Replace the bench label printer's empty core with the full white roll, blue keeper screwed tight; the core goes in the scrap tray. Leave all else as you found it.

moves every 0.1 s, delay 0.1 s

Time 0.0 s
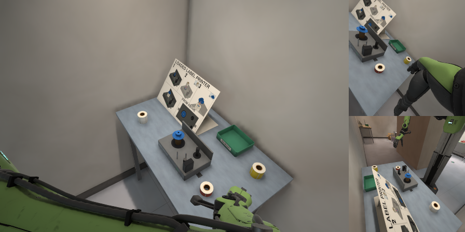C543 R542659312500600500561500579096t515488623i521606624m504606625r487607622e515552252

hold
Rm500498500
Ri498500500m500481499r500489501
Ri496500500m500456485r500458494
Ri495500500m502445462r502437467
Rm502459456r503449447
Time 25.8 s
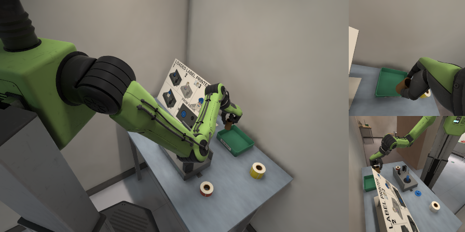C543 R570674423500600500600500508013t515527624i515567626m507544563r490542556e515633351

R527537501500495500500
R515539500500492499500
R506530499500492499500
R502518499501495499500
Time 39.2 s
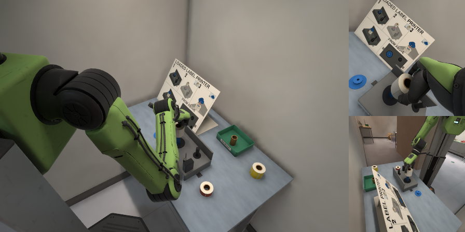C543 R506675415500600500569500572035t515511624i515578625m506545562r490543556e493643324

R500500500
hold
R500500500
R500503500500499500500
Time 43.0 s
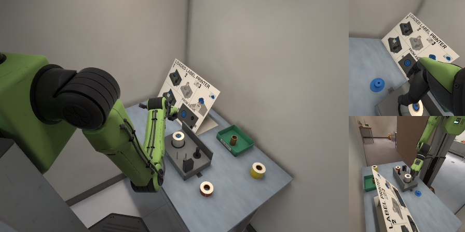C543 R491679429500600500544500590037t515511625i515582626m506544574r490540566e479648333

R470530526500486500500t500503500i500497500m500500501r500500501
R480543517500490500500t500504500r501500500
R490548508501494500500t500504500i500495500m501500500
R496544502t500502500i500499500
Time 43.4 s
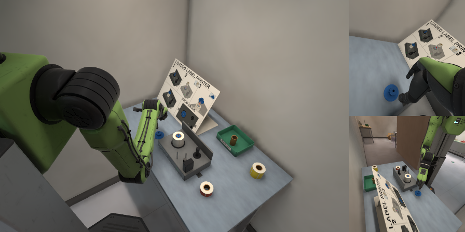C543 R480693438500600499527501596030t515515625i515578626m506544574r490540566e467650342

R499533499
R500520499500500500500
R500510499
R500504500
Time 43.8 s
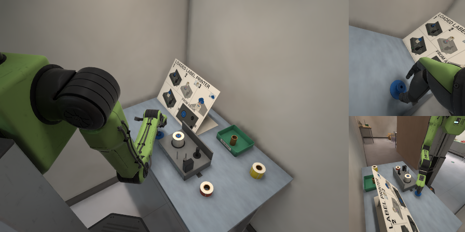C543 R479705438500600500525500597029t515516625i515577626m507544574r490540566e465650342

hold
hold
hold
R500508500500500500500
R500516500
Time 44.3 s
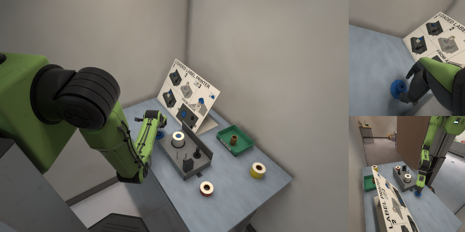C543 R479705438500600500525500597029t515516625i515577626m507544574r490540566e465650342

R499518500500499500500
R499514500
R500508500
hold
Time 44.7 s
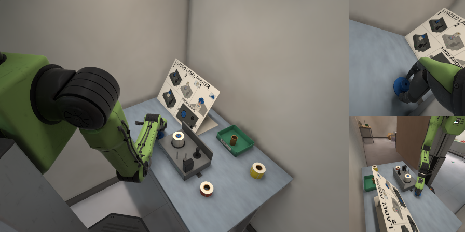C543 R479712438500600500525500597029t515516625i515577626m507544574r490540566e465650343

hold
Rt500504500i500495500
Rt500512500i500488500
Ri500487500
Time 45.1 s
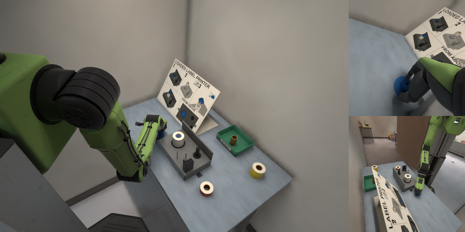C543 R479713438500600500525500597025t515518625i515574626m507544574r490540566e465650343

Rt500511500i500502500
Rt501503499i501495498
Rt501504498i501493497m500500497r500500497
hold
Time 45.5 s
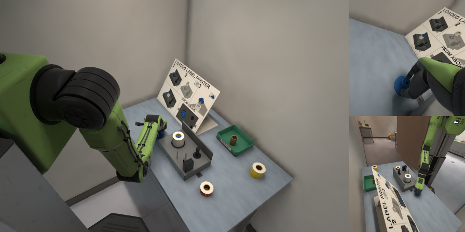C543 R479712438500600500525500597014t515527625i515569625m507544574r490540566e465650343

Rt500508498i500492499m500500497r500500497
Rm500500497r500500497
Rm500500497
Rm500500497r500500497
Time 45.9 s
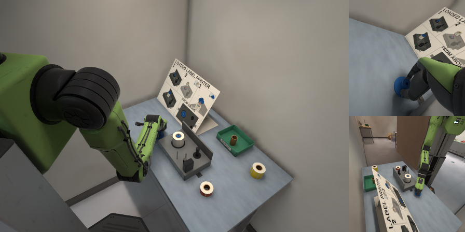C543 R479713438500600500525500597014t515526624i515567625m507544570r490540562e465650343

R500498500t501508498m500500497r500500497
R500489500t501505499i501496499m500500497
R500477500500501500500t501503499i501497499r499501499
R500462500t500502500m499500500
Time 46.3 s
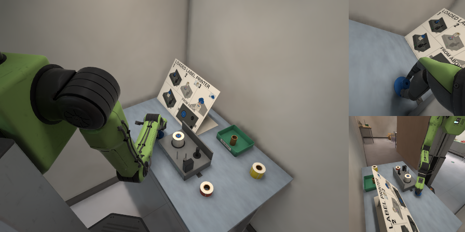C543 R479710438500600500525500597014t515526624i515567625m507544566r490540558e465650343

R500451500500501500500r500501501
R502445499500502500500m500500502
R505446496500504500500t500505499i500496500r500500501
R515455487500508500500t500506499
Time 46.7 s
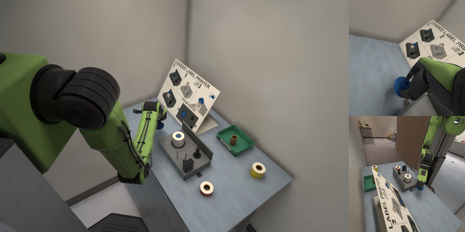C543 R480689438500600500527500596014t515525624i515567625m506544567r490542559e466650341

R525466477499513500500t501507498i501495499m500501499
R533482470499516500500i501493498m500501498r500501499
R538494467500518500500t501507498i501492498m500500497r500501498
R539500466500519500500m500500497
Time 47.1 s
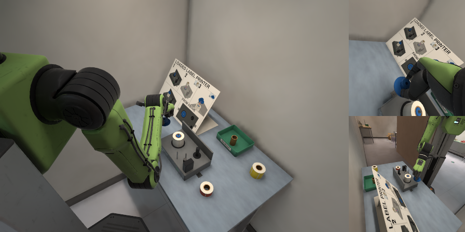C543 R491678428500600500545500589014t515526624i515567625m507544566r490542559e476649336

R536501468500519500500t500505499i500495499m500500499
R529505474499515500500t500503499i500496499m500500501
R521509482499510500500t500502500i500497500m500500502r500500501
R512509490m500500503r500499502
